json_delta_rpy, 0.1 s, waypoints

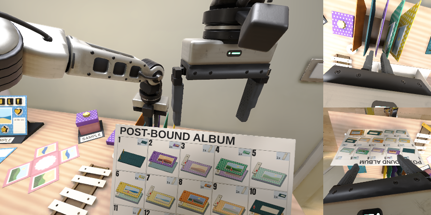R 322 -114 1144, 0 0 -100, 0 100 0, 110. L 541 -11 971, 19 1 -98, -30 -95 -6, 22. Base. Camera 130 -9 1275, 87 -8 -49, -9 -100 0

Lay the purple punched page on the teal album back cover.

{"right": {"position": {"x": -0.6, "y": -0.1, "z": -0.3}}, "left": {"position": {"x": 7.3, "y": 4.9, "z": -39.4}, "rotation": {"roll": 0.0, "pitch": 0.0, "yaw": -0.1}}}
